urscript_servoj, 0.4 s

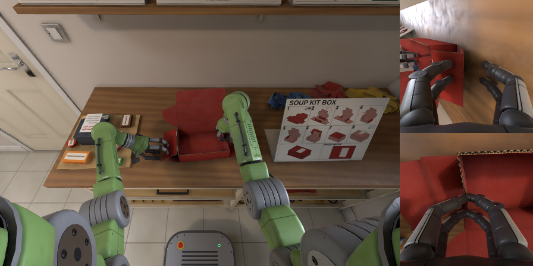R joints -9 -5 61 50 42 -121 -45, 557 -116 74, 15 2 -99, -10 99 0, 0, tips 17 -3 145, 18 6 147, -18 5 144, -18 -5 145. L joints 22 -16 70 33 85 -123 -60, 485 181 42, 8 -69 -71, -8 71 -70, 53, tips 19 35 147, 18 -33 146, -18 -35 147, -18 35 147. Torso joints 772. Base. Head 0 55. Camera 97 5 748, 58 0 -82, 0 -100 0
servoj([-0.1634, -0.0797, 1.0638, 0.8770, 0.7273, -2.1190, -0.7790]) # right
rq_move(255) # right
set_thumb([0.017, -0.003, 0.145]) # right
set_index([0.018, 0.006, 0.147]) # right
set_middle([-0.018, 0.005, 0.144]) # right
set_ring([-0.018, -0.005, 0.145]) # right
servoj([0.3788, -0.2726, 1.2264, 0.5828, 1.4912, -2.1418, -1.0402]) # left
rq_move(148) # left
set_thumb([0.019, 0.035, 0.147]) # left
set_index([0.018, -0.033, 0.146]) # left
set_middle([-0.018, -0.035, 0.147]) # left
set_ring([-0.018, 0.035, 0.147]) # left
set_torso([0.772])
set_base([0.000, 0.000, 0.0000])
set_head([0.0002, 0.9608])

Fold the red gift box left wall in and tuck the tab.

servoj([-0.1605, -0.0563, 1.0265, 0.8504, 0.7156, -2.0984, -0.7928]) # right
set_thumb([0.018, -0.001, 0.145]) # right
set_index([0.018, -0.001, 0.144]) # right
set_middle([-0.018, 0.000, 0.144]) # right
set_ring([-0.018, 0.001, 0.144]) # right
servoj([0.3556, -0.2774, 1.2412, 0.5730, 1.5459, -2.1366, -1.0190]) # left
rq_move(137) # left
set_index([0.018, -0.039, 0.147]) # left
set_middle([-0.018, -0.036, 0.147]) # left
set_torso([0.771])
set_base([0.000, 0.000, -0.0007])
